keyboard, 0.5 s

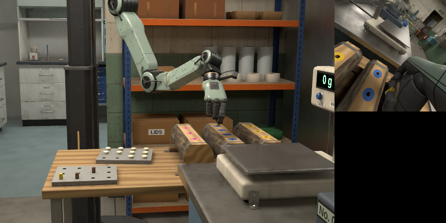R 193 344 1600, -1 100 0, 2 0 -100, 1, tips 22 40 129, 25 67 131, 8 53 78, -14 50 69. Base. Camera 1302, 0 18 98, 100 -1 0

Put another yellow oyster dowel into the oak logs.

> d108 w42 q10 x1
